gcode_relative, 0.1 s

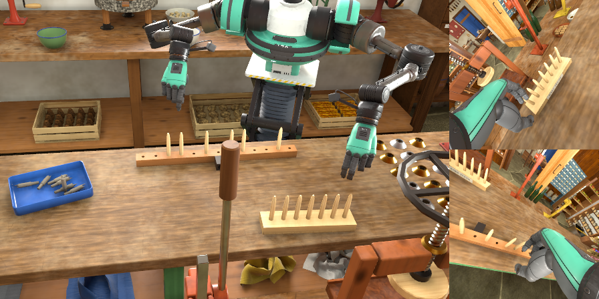R 490 -276 180, 0 0 -100, 99 14 0, 19, tips 15 23 125, 15 70 125, 6 44 74, -10 41 66, -21 39 59. L 641 274 157, -2 1 -100, -99 10 2, 34, tips 15 -22 125, 24 -71 125, 6 -70 126, -9 -40 66, -21 -39 60. Base. Camera 1671 128 913, -79 -16 -59, -24 97 6

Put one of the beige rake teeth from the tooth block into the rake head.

T1 G91 G1 X0.0 Y0.0 Z0.0 A0.0 B0.0 C0.0 S18.0
T2 G91 G1 X10.9 Y3.9 Z-0.2 A0.1 B-0.2 C3.8 S29.9
